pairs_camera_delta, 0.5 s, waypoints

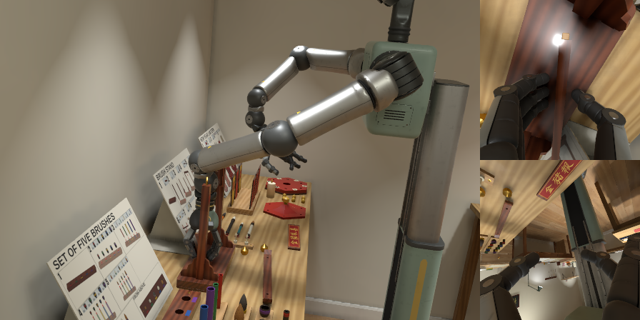R 164 39 1823, 45 84 -30, 76 -20 61, 60, tips 0 -39 137, 23 99 132, 0 38 139, -23 98 133. L -121 298 1569, -6 99 15, -97 -3 -22, 33, tips 0 27 145, 23 -25 147, 0 -24 147, -23 -25 147. Base. Camera 743, 9 -96 -25

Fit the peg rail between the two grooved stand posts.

R: grip=+1 thumb thumb_x=+0 thumb_y=+0 thumb_z=+0 index index_x=+0 index_y=+4 index_z=-4 middle middle_x=+0 middle_y=+0 middle_z=+0 ring ring_x=+0 ring_y=+3 ring_z=-3 | L: position x=+0 y=+0 z=-1 grip=-19 thumb thumb_x=+0 thumb_y=-9 thumb_z=+0 index index_x=+0 index_y=+11 index_z=+0 middle middle_x=+0 middle_y=+11 middle_z=+0 ring ring_x=+0 ring_y=+9 ring_z=+0 | base forward=+0 left=+0 turn_left=+0.0
